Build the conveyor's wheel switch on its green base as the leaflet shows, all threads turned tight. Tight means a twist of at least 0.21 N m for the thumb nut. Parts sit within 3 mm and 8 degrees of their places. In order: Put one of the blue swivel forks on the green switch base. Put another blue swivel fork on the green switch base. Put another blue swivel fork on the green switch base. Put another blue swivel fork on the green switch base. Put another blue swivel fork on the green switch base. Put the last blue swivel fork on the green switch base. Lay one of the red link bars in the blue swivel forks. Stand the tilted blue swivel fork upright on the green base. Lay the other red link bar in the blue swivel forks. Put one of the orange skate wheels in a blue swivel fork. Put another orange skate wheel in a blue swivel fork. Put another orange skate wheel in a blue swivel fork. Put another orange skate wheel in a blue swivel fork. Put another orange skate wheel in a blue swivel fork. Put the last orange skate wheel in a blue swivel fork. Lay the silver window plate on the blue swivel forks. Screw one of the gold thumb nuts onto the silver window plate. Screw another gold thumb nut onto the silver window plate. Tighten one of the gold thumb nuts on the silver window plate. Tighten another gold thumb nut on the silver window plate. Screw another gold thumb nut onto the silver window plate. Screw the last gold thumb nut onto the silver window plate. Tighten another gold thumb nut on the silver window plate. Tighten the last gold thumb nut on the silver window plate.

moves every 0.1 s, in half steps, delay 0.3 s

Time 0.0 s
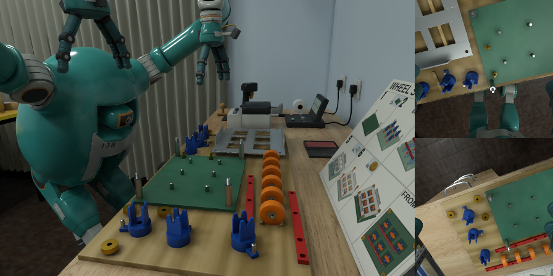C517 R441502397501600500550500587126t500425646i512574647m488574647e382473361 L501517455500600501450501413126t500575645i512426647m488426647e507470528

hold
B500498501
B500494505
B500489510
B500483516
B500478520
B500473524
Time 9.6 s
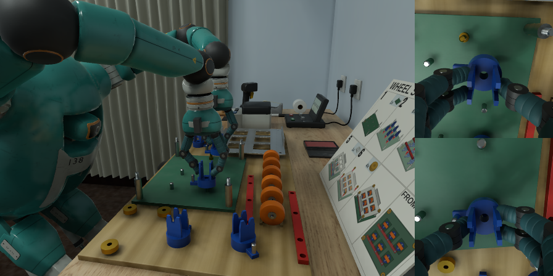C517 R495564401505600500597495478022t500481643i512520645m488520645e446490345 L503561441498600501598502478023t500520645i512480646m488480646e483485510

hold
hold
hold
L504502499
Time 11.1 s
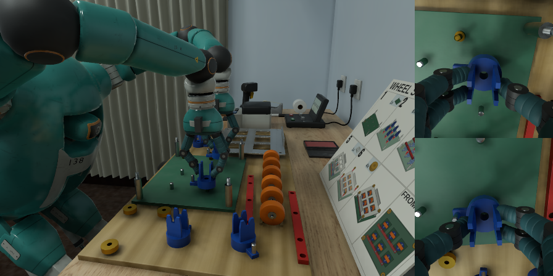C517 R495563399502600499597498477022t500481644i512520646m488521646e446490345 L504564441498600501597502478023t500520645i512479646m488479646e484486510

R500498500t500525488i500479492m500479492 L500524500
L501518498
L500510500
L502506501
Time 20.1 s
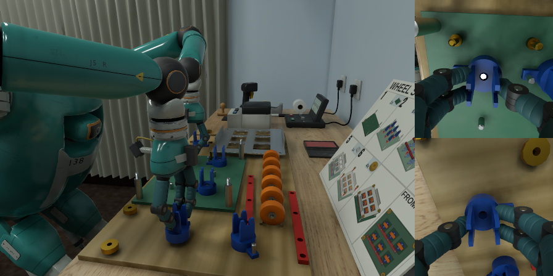C517 R482564358501600500537500593023t500479645i512519646m488519646e419495319 L482569446496600501597504477023t500520644i512480646m488480646e482485517

R486488577502416501500i500483494
R485498581500410500500t500521492
R485500581500410500500e538496526
R485500581500410500500e541494531
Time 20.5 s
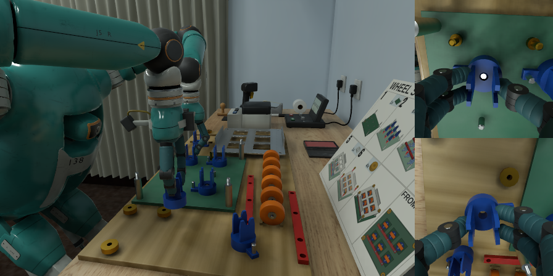C517 R479556372501600500488500599023t500479644i512519646m488519646e423492322 L482569446496600501597504477023t500520644i512480646m488480646e482485516

R485500581502410501500e542496534
R486500579502412501500
R487502576501418498500t500520492m500484494
R490512560501434498500
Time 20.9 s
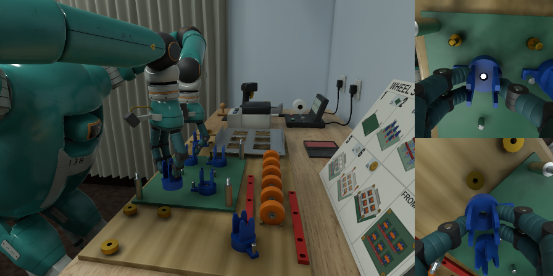C517 R477556387501600500434501575023t500479645i512519646m488519646e430491327 L482569446496600501597504477023t500520644i512480646m488480646e482486516

R493520542502454501500
R495520522502476501500
R498514508500492500500
R500508500
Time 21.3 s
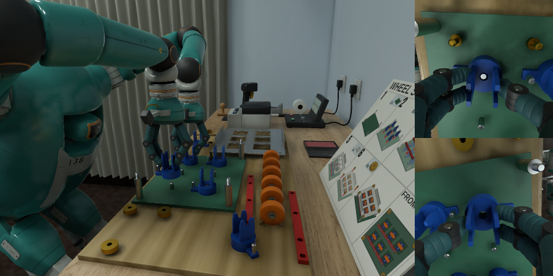C517 R474559403501600501403501526023t500479645i512519646m488519646e440494336 L482569446496600501597504477023t500520644i512480646m488480646e482485516

hold
Lt500479491
hold
R500500500 Lt500484494i500514495m500515495
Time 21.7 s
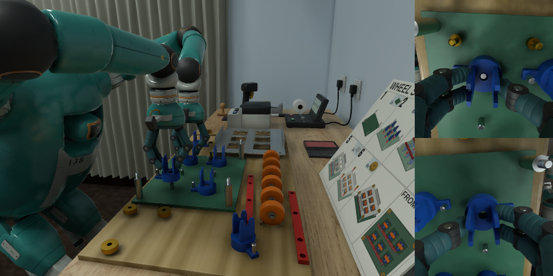C517 R474561404501600501403501522023t500479645i512519646m488519646e441495336 L482569446496600501597504477023t500520644i512480646m488480646e482485516

R500504500 L500502500500498500500t500494499i500505499m500505499
R500508500499502502500 L502500501t500501500i500499500m500499500
R500512500 L502496501t500502500i500498500m500498500
R500516500499502502500 L501488503t500503500i500497500m500497500
R500522500 L501460511t500503500i500497500m500497500
R500524500e503504503 L501436525i500497500
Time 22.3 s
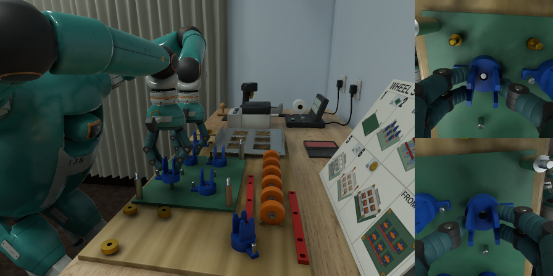C517 R474561404500600501403500523023t500479645i512519646m488519646e441495337 L482569446496600500597504478025t500521645i512479646m488479646e482485516

R500520500 L505438558500502500500t500504500i500496500m500496500
R499512502 L508456590500504500500t500504500e463488593
R499506502 L510478610501504498500t500504500m500497500e454498607
R500502500 L511494619501504498500e445508611
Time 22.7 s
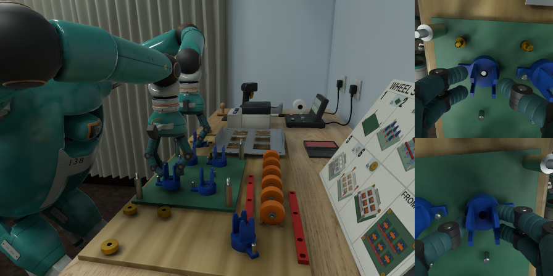C517 R474566404499600501403499524023t500479645i512519646m488519646e442497337 L482562449496600500597504478032t500524645i512475646m488475646e480482521

L510502623501504498500i500499500
L511504621501504498500
L510514602
L508524576500502500500
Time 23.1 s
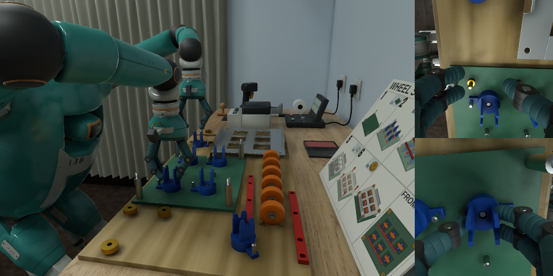C517 R474568404500600501403500524023t500479645i512519646m488519646e443497337 L484556471498600500597502475039t500529645i512472646m488472647e470482543

L504528541
L502524515
L501514503
hold
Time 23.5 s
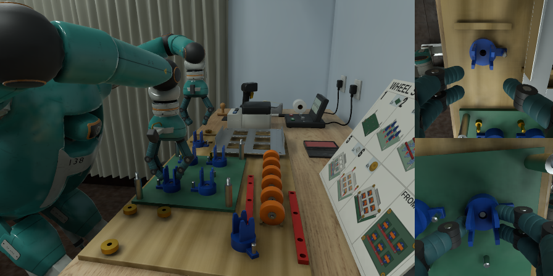C517 R474568404500600501403499524023t500479645i512519646m488519646e443497337 L486559494498600499596501473040t500529645i512472646m488472647e456489562

hold
hold
Rt500510497i500492498m500492498 L499510497503502499500
Rt500499500i500499500m500499500 L499522497503502497500
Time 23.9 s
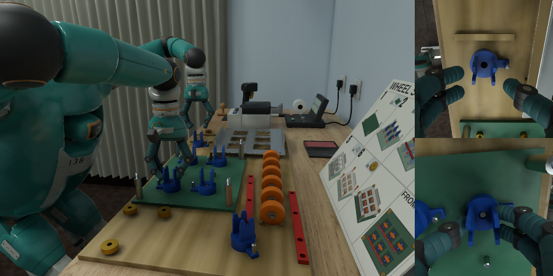C517 R474568404500600501403499524023t500479645i512519646m488519646e443497337 L486562495498600500596502473040t500529645i512472646m488472647e456489562

R500496500500498500500t500499500i500501500m500501500 L500536500
R500486500t500498500i500503500m500503500 L502542501t500497500i500504500m500504500
R500460500t500497500i500504500m500504500 L500536500t500491500i500510500m500505500
R503438497500502500500t500501500i500500499m500500499 L498522499i500505500m500505500
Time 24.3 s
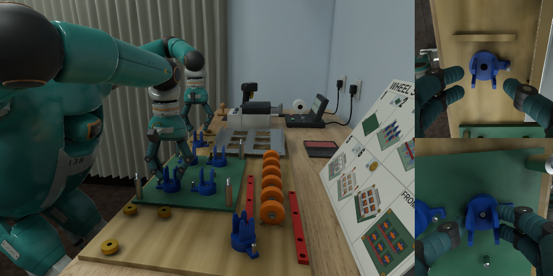C517 R474568404500600501403499524026t500477645i512520646m488520646e443497337 L486565495500600501596501472040t500529645i512472646m488472647e457490561

R510442486500508500500t500496500i500506500m500505500 L500510500t500496500i500505500m500505500
R522460471500516500500t500496500m500505500 Lt500501500i500501500m500505500
R542480446500530500500 L500500500t500501500m500501500
R560494422500542500500m500503500 Lt500487496i500509497m500508497
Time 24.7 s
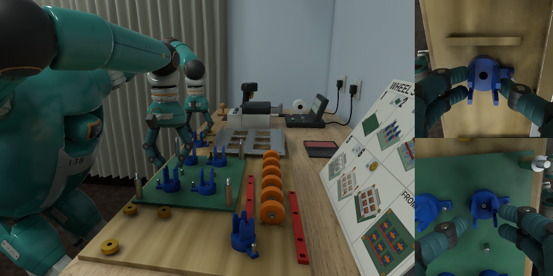C517 R474558403500600501403500524030t500475645i512522646m488522646e441494337 L486571495500600501596501472028t500522645i512478647m488476647e459491561

R569500406500548500500t500499500e478506476 Lt500475489i500518493m500516494
R573502401498552499500i500501500e483502482 L500494500t500470485i500523490m500521491e499492497
R573502401499554497500e492504491 L500472500t500473487i500522491m500520492
R573502401499552497500e497508495 L501446496500504500500t500475488i500522492
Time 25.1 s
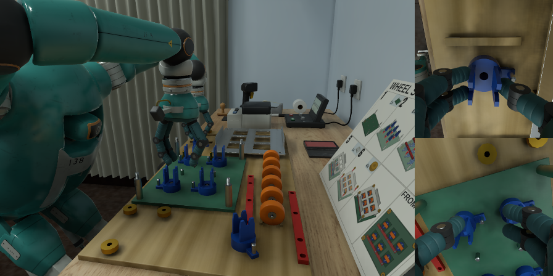C517 R486554387500600501414499552039t500471645i512527646m488528646e436493332 L486572495500600501596501472023t500520645i512479646m488479646e459492561

R573502401499552497500e506510502 L503426484500520500500t500475489i500521492m500520493
R569504406499550497500e512510508 L506416466500538500500t500476489m500519493
R555516425498540499500 L508426448501560503500
R539526447498528499500 L511444432501578503500
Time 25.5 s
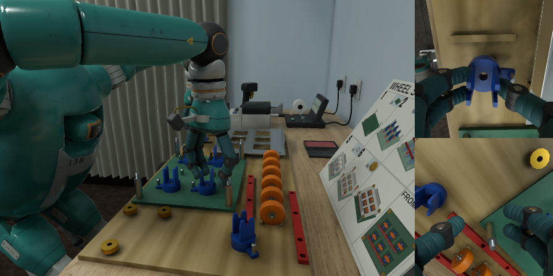C517 R502554365501600501442500581040t500471645i512528646m488528646e435494331 L486561494500600501594500466023t500519644i512480646m488479646e457488561

R522528471499516497500 L512472426500588500500e544478438
R509520492 L510492426500590500500
R500510500 L511498424500590500500
L513500424499590502500t500477490i500520493
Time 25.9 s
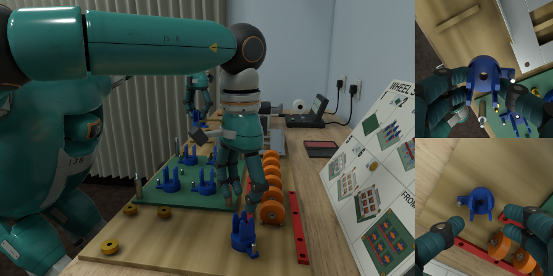C517 R511559353501600501462500592040t500471645i512528646m488528646e439498332 L489549480499600501563502422023t500519644i512480646m488479646e465483550

L513500424499590502500e538500432
L512500426500590500500e532498430
L512500426500590500500e530504432
L512500426500590500500e527508433
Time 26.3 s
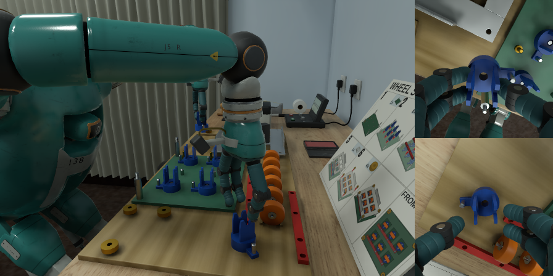C517 R511560353502600500462500592040t500471645i512528646m488528646e438499332 L491549464499600502500502400023t500519644i512480646m488479646e475482535

L513500424498590499500i500519493m500518494
L513500424498590499500
L512500426500590500500t500478491
L510500426500590500500
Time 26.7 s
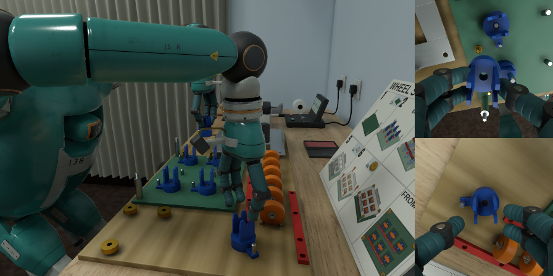C517 R511560353502600500462500592040t500471645i512528646m488528646e438499332 L494549449499600502444502417023t500519644i512480646m488479646e480483523

L512504426498590499500e510514428
L512514428497588501500e507518431
L510534440500574500500t500479491i500518493m500517494
L508552454500556500500
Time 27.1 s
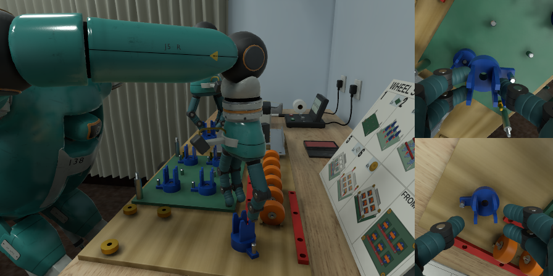C517 R511560353502600500462500592040t500471645i512528646m488528646e438499332 L497549433500600502404500471023t500520644i512480646m488479646e484487508

L506554475498532499500t500480492i500517494m500516495
L503546490498512499500
L500528500
hold
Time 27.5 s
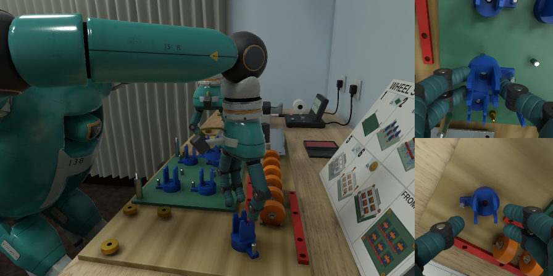C517 R511560353502600500462500592040t500471645i512528646m488528646e438499332 L499558421500600502402499520023t500520644i512480646m488479646e486493494

L500500500
hold
Lt500481492i500516494m500515494
L497504501
L497508501499498497500
L500514500
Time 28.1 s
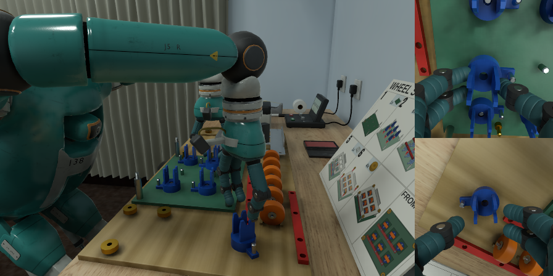C517 R511560353502600500462500592040t500471645i512528646m488528646e438499332 L499562420500600501403500522023t500520645i512480646m488479646e487497493

L500516500
L500522500
L500524500
L500520500
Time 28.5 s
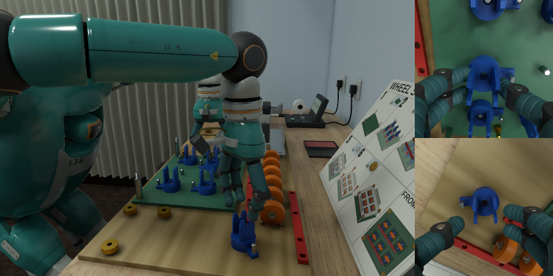C517 R511560353502600500462500592040t500471645i512528646m488528646e438499332 L499564421501600500402501521023t500520645i512480646m488479646e487498494

L500514500
hold
hold
R501512503499500502500 Lt500485494i500513496m500512496
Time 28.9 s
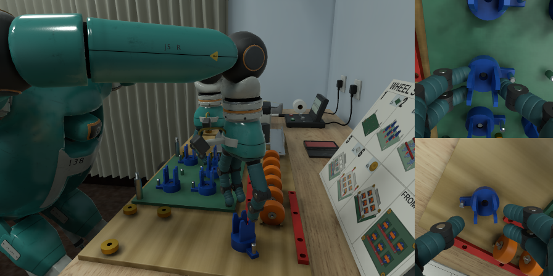C517 R511560353502600500462500592040t500471645i512528646m488528646e438499332 L499569421501600500402501521023t500520645i512480646m488479646e487500494

R501524503 L500500500500498500500t500495498i500505499m500504499
R500536500499500502500 L500496500t500501500i500499500m500499500
R498542499t500504500i500496500m500497500 L499486502t500502500i500498500m500498500
R498536499t500505500i500490500m500490500 L497458510t500503500i500497500m500497500
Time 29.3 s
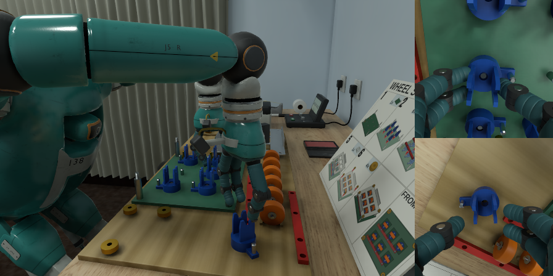C517 R511562353501600500462500592040t500471645i512528646m488528646e439500333 L499569421501600500402501521023t500520645i512479646m488479646e487500494

R499522502i500495500 L494432525t500503500i500496500m500496500e494458527
Rt500504500i500495500m500496500 L490432558t500503500m500497500e492454560
R500502500t500504500i500497500m500497500 L487448588t500503500
Rt500499500i500499500m500501500 L483468610t500503500m500499500
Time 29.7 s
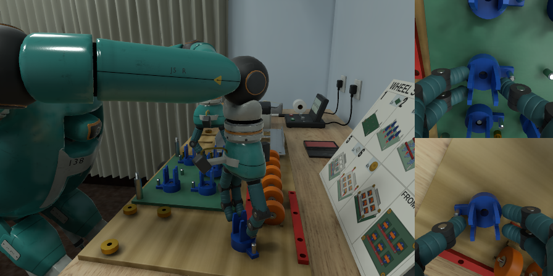C517 R511569353501600500462500592031t500474645i512523647m488523646e440503332 L498563422501600500402501520029t500523645i512477646m488476646e487496497

Rt500511496i500492497m500491497 L480478617i500499500
R500498500t500522491i500483494m500482494 L480486619m500499500
R500494500t500528487i500479491m500478491e501490503 L482486620e459488613
R500472500t500526488i500480492 L481486622
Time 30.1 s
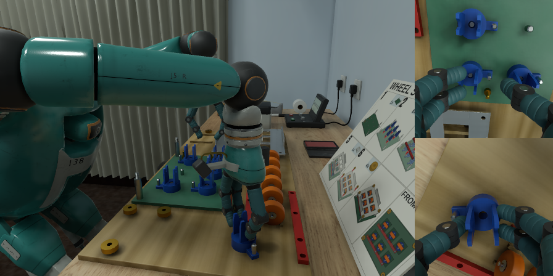C517 R511570353501600500462500592027t500476645i512521647m488521646e440504332 L496554439501600500402501520035t500526645i512474647m488474646e485491513

R498446506500504500500m500479492 L479484621
R491424522500520500500t500524489m500480492 L480486619
R483414543500538500500t500524490i500481493 L483486616
R468426570500560500500t500523490m500480493e491450508 L485488596
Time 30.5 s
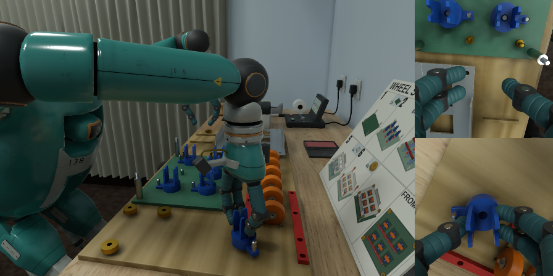C517 R511567353501600500462500592023t500479644i512519646m488519646e440502333 L491550465502600500402502520037t500527645i512473647m488473646e476489539

R458446589500580500500i500482493m500481493 L489492570502502501500
R455472597500588500500 L494496538
R454492601500590500500
R454500601502592501500t500522491i500482494e511474524
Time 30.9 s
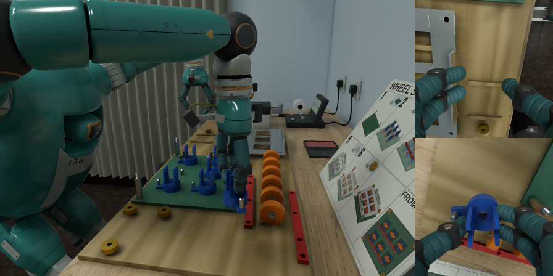C517 R506549365502600500496500600023t500479644i512519646m488519646e437491334 L487547491501600500402501521037t500528645i512473647m488473646e457490562

R454500601502592501500e513468531 L500500500
R454498601502592501500
R454500601500592500500i500483493m500482493
R454502601500592500500t500521491
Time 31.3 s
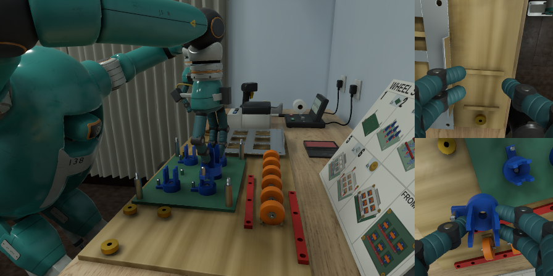C517 R496547387502600499559499580023t500479644i512519646m488519646e440485339 L486547494501600501402501521037t500528645i512473647m488473646e456490563

R455504599502590501500t500521492i500483494e522470557
R457520591502584501500i500484494e521474559
R463538579500572500500e525488556
R475552553502550501500e524506539
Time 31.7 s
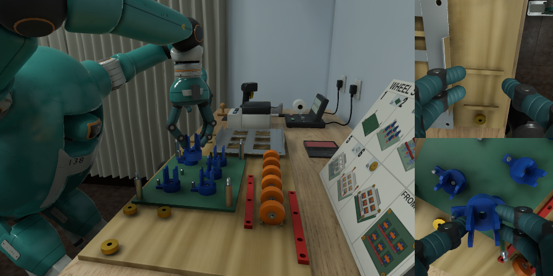C517 R486548409502600499597499525023t500479644i512519646m488519646e445479350 L486547494501600501402501521037t500528645i512473647m488473646e456490563

R487554527502528501500
R495540509t500520492m500483494
R499520502i500485494
Rt500519492m500484494
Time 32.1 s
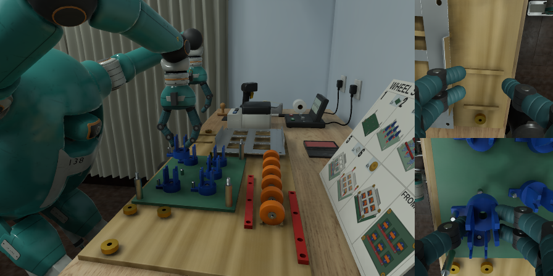C517 R479556424501600499598499480023t500479645i512519646m488519646e449479359 L486547494501600501402501521037t500528645i512473647m488473646e456490563

hold
Ri500485495
hold
R500500500
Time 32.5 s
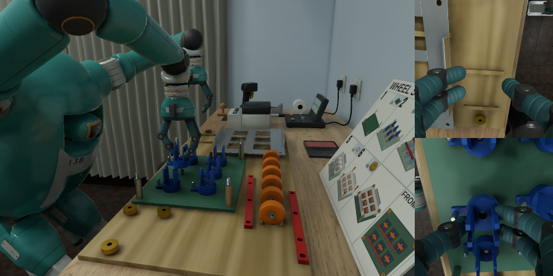C517 R479560425501600499598499478023t500478645i512519646m488519646e450481360 L486547494501600501402501521037t500528645i512473647m488473646e456490563

R500504500501500498500
R499510502
R499514502
R502516501498498499500
R502520501
R500524500
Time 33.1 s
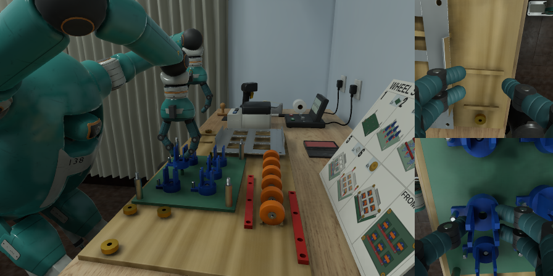C517 R479562425502600499597498478023t500478645i512519646m488519646e451481360 L486547494501600501402501521037t500528645i512473647m488473646e456490563

R498522499
R500516500
hold
hold
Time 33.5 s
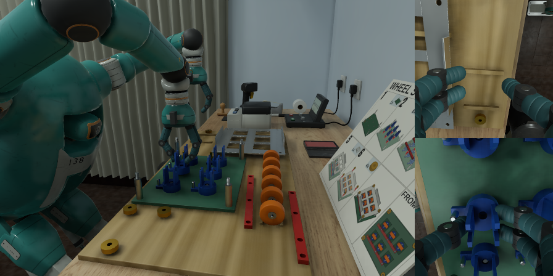C517 R479567425502600499598498479023t500478645i512519646m488519646e452484360 L486547494501600501402501521037t500528645i512473647m488473646e456490563

Rt500514495i500489496m500488496
R500498500t500505499i500496499m500496499
R500486500t500499500i500501500m500501500
R500466500t500498500i500502500m500502500
R503424499501500503500t500497500i500503500m500503500e480462496
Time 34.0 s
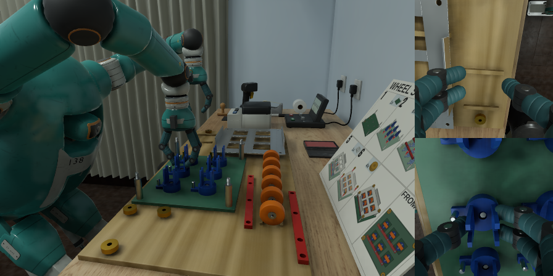C517 R479568425502600499598497479023t500478645i512519646m488519646e452484361 L486547494501600501402501521037t500528645i512473647m488473646e456490563

R503394499t500497500i500504500m500504500e474450496
R499422502499500502500
R500472500499500502500i500504500m500504500
R500498500t500499500m500503500
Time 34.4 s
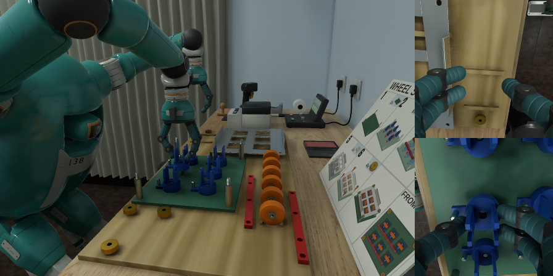C517 R479556425501600499598499479029t500475645i512522646m488522646e448477359 L486547494501600501402501521037t500528645i512473647m488473646e456490563

Rt500499500
R500500500
Rt500499500i500501500m500501500
hold
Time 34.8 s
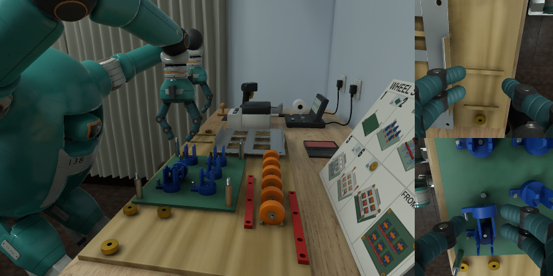C517 R479549425500600499598499479036t500473645i512526646m488526646e448476359 L486547494501600501402501521037t500528645i512473647m488473646e456490563

B504496500
B510488500
L503500497 B517480500
B522474500
B525471500
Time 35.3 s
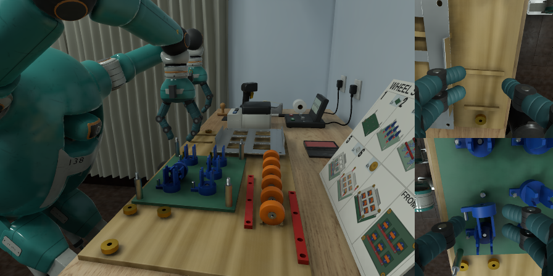C517 R480549423501600499598499479038t500472645i512527646m488527646e449476357 L487547492501600500402501521037t500528645i512473647m488473646e457490560

B526470501
B524472501
B520476500
B514483500
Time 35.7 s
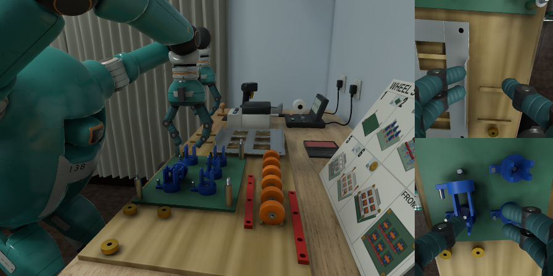C517 R488549408500600499598499479038t500472645i512527646m488527646e457476343 L495547478501600501402501521037t500528645i512473647m488473646e465490546

B507492500
hold
hold
hold
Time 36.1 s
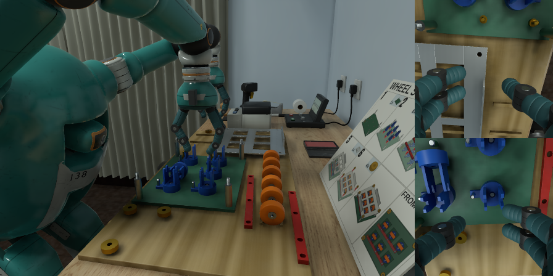C517 R492549399500600499598500479038t500472645i512527646m488527646e461476334 L500547468501600501402501521037t500528645i512473647m488473646e469490537

hold
hold
hold
R500500500500498500500i500499500m500499500
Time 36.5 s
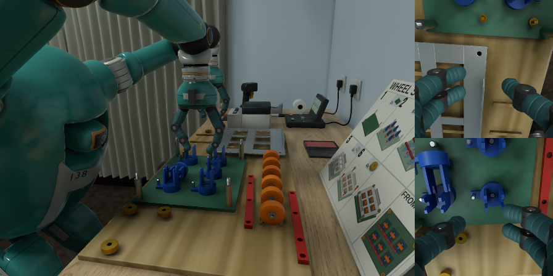C517 R492549400500600499598499479038t500472645i512527646m488527646e461476334 L499547469501600501402501521037t500528645i512473647m488473646e469490537

R506502494500488500500t500504500i500495500m500495500
R514506483500472500500
R525510468500448500500t500504500i500495500m500495500
R535514456502428501500i500499500m500499500 L501500498t500497500i500504500m500504500
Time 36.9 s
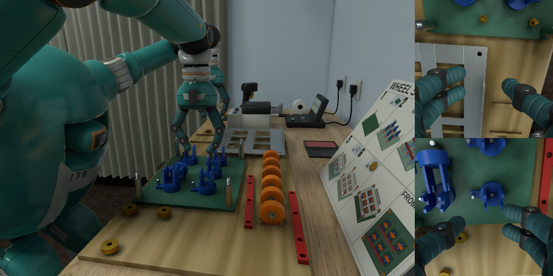C517 R493549399500600499598499483036t500473645i512526646m488526646e461476334 L499547469501600501402501521037t500528645i512473647m488473646e469490537

R539516449502416501500t500507498i500495499m500495499e497530468 L509504484i500505500
R541516448501412498500t500503500i500498500m500498500e496526472 L519508466t500496500i500505500m500504500
R542516446501410498500t500506499i500494499m500494499e498532472 L532516439t500501500i500501500m500500501
R542518446500408500500t500499501i500500501m500500501e496532472 L546522414t500493499i500505499m500505499
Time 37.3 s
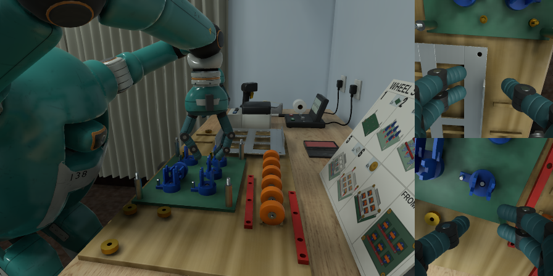C517 R499552390500600500595500531027t500478645i512521646m488521646e461482328 L500547468501600501402501521032t500526645i512476647m488476646e471490536

R544518447502408501500e498530479 L555526398t500498501i500501500m500502500
R543516448502408501500e498528480 L556524394t500493498i500506498m500506498
R541516448501410498500i500501500e499528483 L556524394t500501500i500499500m500499500
R541518448501410498500m500501500e502528488 L556526394500502500500t500501501m500499501
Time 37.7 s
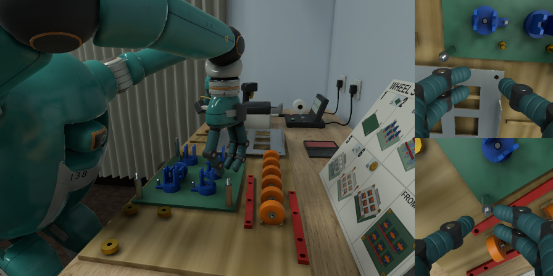C517 R507555380501600500561499579020t500481645i512518646m488518646e461488323 L508550454501600501402500521026t500522645i512479646m488478646e481491526

R541518448500408500500e499526489 L556528394i500497501
R542518446501408498500e502526492 L558526394
R543516448501408498500e505524497 L558524394
R543516448501410498500e504522499 L556524394
